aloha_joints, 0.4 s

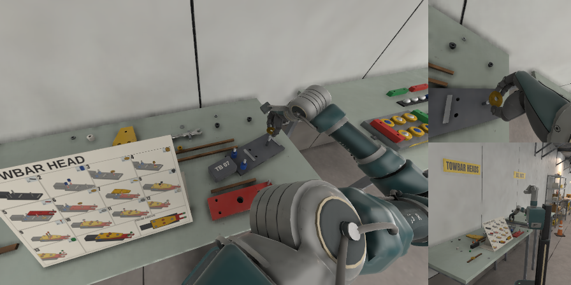R joints 116 135 -104 130 -125 78 -140, 244 -531 116, -2 0 -100, 70 -71 -1, 30, tips 15 22 125, 24 68 125, 6 65 125, -11 43 56, -22 42 51. Torso joints 687. Base. Head -45 50. Camera 104 -60 554, 45 -45 -77, -71 -70 0
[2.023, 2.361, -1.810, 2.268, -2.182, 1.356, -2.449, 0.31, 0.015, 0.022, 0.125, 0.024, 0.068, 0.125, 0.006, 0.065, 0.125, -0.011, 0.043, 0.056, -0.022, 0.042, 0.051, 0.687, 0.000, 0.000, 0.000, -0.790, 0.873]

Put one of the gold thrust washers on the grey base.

[1.959, 2.370, -1.895, 2.259, -2.250, 1.241, -2.389, 0.16, 0.016, 0.040, 0.120, 0.022, 0.058, 0.123, 0.006, 0.058, 0.122, -0.010, 0.043, 0.056, -0.022, 0.042, 0.051, 0.686, 0.000, 0.000, 0.000, -0.789, 0.873]
